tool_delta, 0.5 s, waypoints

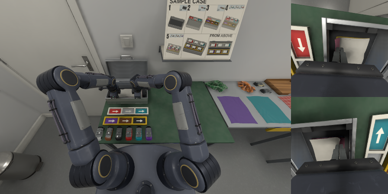R -60 666 514, 0 99 14, 1 14 -99, 2. L -242 665 514, 0 99 15, -1 -14 99, 2. Base. Head 0 52. Camera 705, 0 79 61, 100 0 0

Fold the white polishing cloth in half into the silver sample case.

R500502500492500500513 L500498501508501501512 B500500500
